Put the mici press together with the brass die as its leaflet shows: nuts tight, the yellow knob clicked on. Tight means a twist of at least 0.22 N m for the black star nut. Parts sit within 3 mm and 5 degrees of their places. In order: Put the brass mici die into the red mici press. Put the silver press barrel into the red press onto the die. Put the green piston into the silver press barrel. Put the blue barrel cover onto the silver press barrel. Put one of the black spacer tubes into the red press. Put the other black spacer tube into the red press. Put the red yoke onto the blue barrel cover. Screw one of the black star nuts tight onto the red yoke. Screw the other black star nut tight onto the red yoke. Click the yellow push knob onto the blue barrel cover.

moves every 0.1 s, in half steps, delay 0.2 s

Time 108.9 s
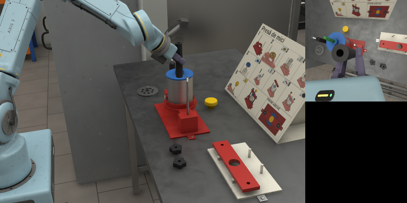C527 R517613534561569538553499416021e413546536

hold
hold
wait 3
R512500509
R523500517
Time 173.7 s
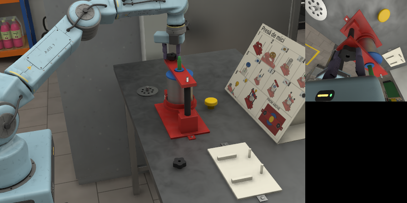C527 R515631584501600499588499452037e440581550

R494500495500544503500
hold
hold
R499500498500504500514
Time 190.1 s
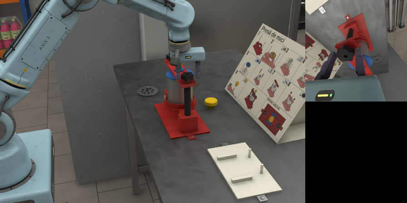C527 R515631538500600499402500480051e450547501

R513500488501414502500
R512502493501432502494
R509502498500454500500
R507500502500472500460
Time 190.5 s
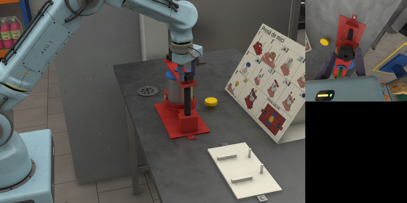C527 R517630535500600499438499422050e454548495

R504500505500486500460
R503500500500496500462
R500500500
R500500500500506500500
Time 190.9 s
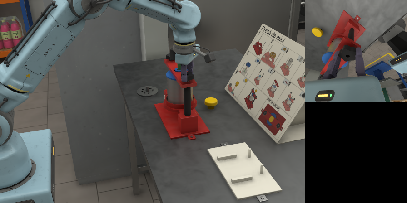C527 R519630536500600499454499411037e455549494

R497500502500526500500
R494500505500552500500e486494521
R490500507500578500500
R491500512500596500500
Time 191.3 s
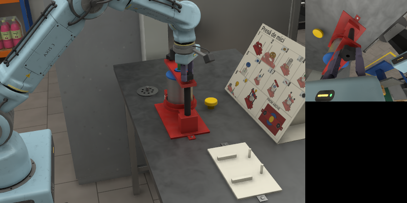C527 R518630536500600499442499418036e454548496

R491500514500604500500
R495500516500610500500
R498500517500610500500
R500500517500610500500
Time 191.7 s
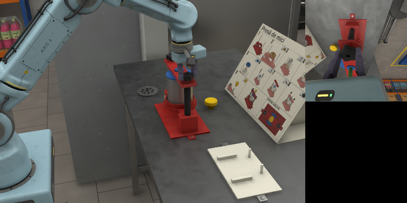C527 R516630539500600499403500476036e450547503

R505500516500610500500
R506502515500610500500
R510502513500610500500
R511502512500610500500
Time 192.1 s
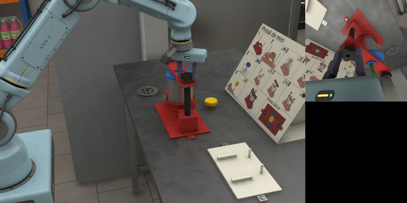C527 R517630542500600499418501557036e448549511

R513502508500610500500
R515502504500610500500
R516502501500612500500e496522538
R516502498500610500500
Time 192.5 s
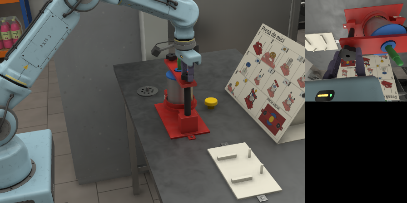C527 R520630544500600499486501599036e448553518

R514502495500610500500
R513502490500610500500
R512502489500610500500
R508502487500608500500
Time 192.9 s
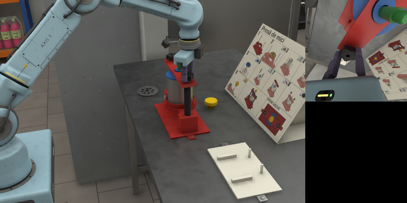C527 R524630543500600499564501577036e447557525

R504502485500610500500
R501502484500610500500
R498502484500610500500
R495502484500610500500e487520535
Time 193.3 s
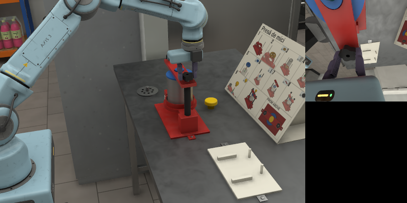C527 R525630540500600499600500505036e446561530

R493502488500590500500
R494502492500568500500
R496502495500538500500
hold
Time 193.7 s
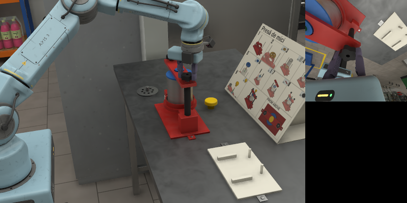C527 R524630537500600499578500437036e444564536

R500502500500502500500
hold
R500502500500500500514
hold
hold
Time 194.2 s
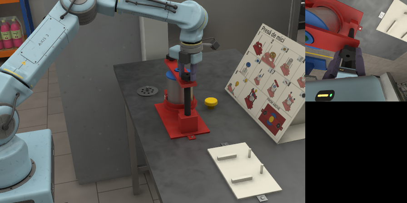C527 R524630536500600499570499428036e443564536

hold
hold
hold
R500500500
R504500499500492500500
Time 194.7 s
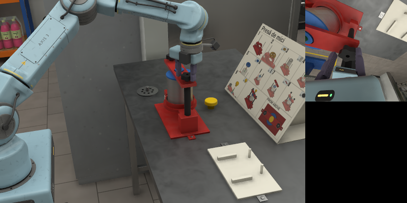C527 R524630536500600499570499428051e443565536

R506500498500482500500
R508500501500462500500
R508500507500444500500
R508500514500418500500
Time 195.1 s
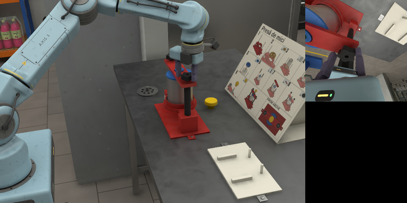C527 R525630536500600499580499440051e445564535

R506498521500396500500
R504498522500386500500
R497500522500386500500
R491500522500386500500
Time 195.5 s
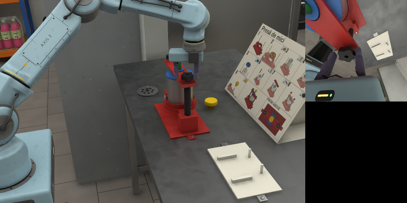C527 R526630540500600499600500508051e448561529

R487500520500384500500
R485500516500386500500
R480500513500384500500
R478498507500386500500e494480479
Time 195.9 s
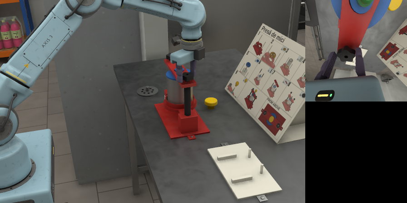C527 R524631544500600499557501582051e448557523

R477500503500384500500
R479500498500386500500
R478498491500384500500
R480500487500384500500
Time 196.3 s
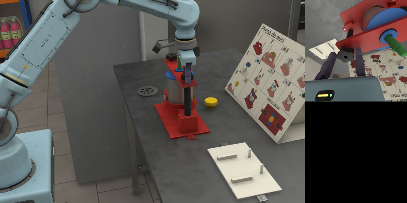C527 R519631545500600499475501597051e447552517

R484500485500386500500
R487500482500388500500
R493500480499388498500
R496500478499390498500
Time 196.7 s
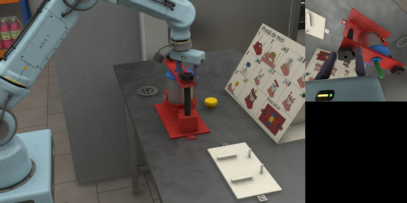C527 R516631542500600499410500543051e448548508

R502500479500394500500
R504498479501396502500
R508500481500396500500
R511500484500402500500
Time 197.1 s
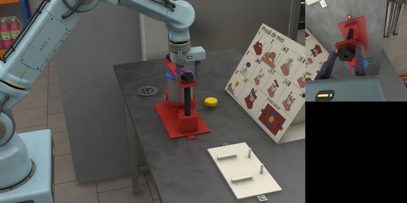C527 R515631537500600499407500464051e451547500

R512500489500420500500
R511500494500440500494
R510500500500460500500
R506500505500480500460
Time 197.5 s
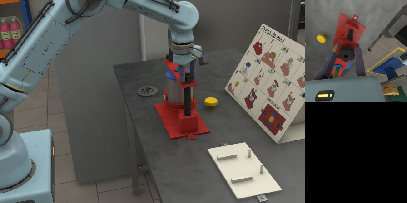C527 R518631535500600499445499416048e454548495

R502502503500492500460
R501500502500498500462
hold
R498500501500512500500
